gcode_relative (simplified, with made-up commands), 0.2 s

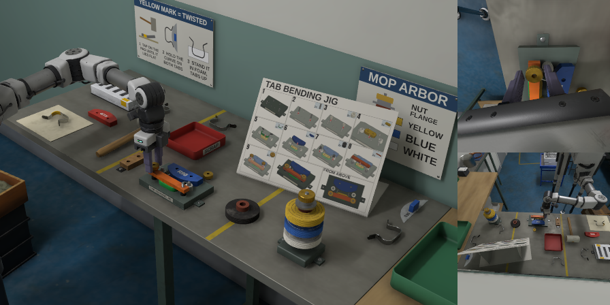R 578 -324 870, 0 0 -100, 98 20 0, 37. Base. Camera -415 -1463 1816, 65 56 -52, 66 -75 2

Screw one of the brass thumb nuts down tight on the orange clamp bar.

G91 G1 X-0.4 Y0.3 Z0.0 A0.0 B0.0 C1.3 S41.2
